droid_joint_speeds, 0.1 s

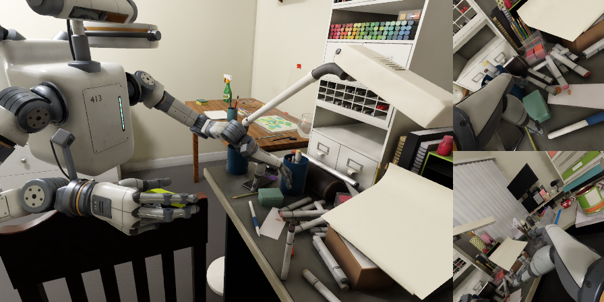R joints -17 50 10 134 27 -22 104, 454 -185 993, 57 81 -15, 82 -55 15, 96, tips 15 -12 123, 24 105 124, 6 106 125, -10 40 67, -21 39 59. L joints 40 38 -44 102 14 -87 71, 535 217 811, 15 -1 -99, -85 -51 -12, 96, tips 15 12 123, 24 -105 124, 6 -106 125, -10 -40 67, -21 -39 59. Torso joints 491. Camera 692 -516 1247, -37 84 -39, 91 41 3

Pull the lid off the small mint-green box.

[0.06, 0.20, -0.07, -0.12, 0.19, 0.41, 0.00, 0.14, 0.000, 0.000, 0.000, 0.000, 0.000, 0.000, 0.000, 0.023, 0.000, 0.000, 0.000, 0.000, 0.000, 0.000, 0.000, 0.17, -0.15, 0.00, -0.42, 0.27, -0.13, -0.26, 0.05, 0.000, 0.000, 0.000, 0.000, 0.000, 0.000, 0.000, 0.000, 0.000, 0.000, 0.000, 0.000, 0.000, 0.000, 0.000, 0.000]
